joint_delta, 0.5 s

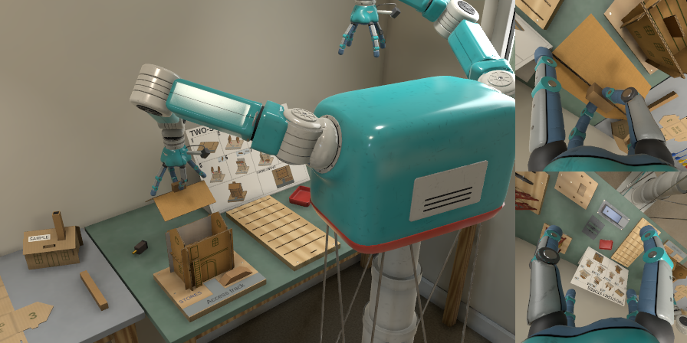R joints 105 46 -57 81 109 -116 -24, 446 -150 539, -1 0 -100, 0 100 0, 126, tips 0 -73 123, 72 0 123, 0 72 123, -72 0 123. L joints 98 77 -122 94 -71 55 -143, 456 444 211, 0 0 -100, -98 -22 0, 11, tips 0 11 123, 83 0 119, 0 -14 122, -81 0 120. Torso joints 537. Base. Camera -816 718 931, 82 -34 -47, -39 -92 -2

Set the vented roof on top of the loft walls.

Rm500500500r500500500 L597729510764398611592489t500492496i502500499m500513493r502500501 B500500500
